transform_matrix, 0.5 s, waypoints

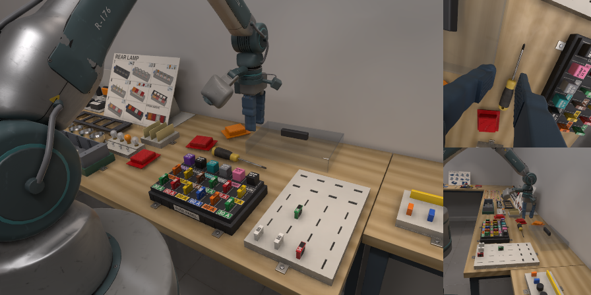R 621 -184 115, -3 2 -100, -94 35 4, 33. Base. Camera -175 -318 504, 84 24 -49, 23 -97 -9
matrix: -0.353 -0.935 -0.035 0.621 -0.936 0.352 0.024 -0.184 -0.010 0.041 -0.999 0.115; gripper: 0.033
base: 0.000 0.000 0.000

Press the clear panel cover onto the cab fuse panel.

matrix: -0.336 -0.942 -0.004 0.706 -0.942 0.336 0.002 -0.300 -0.001 0.005 -1.000 0.096
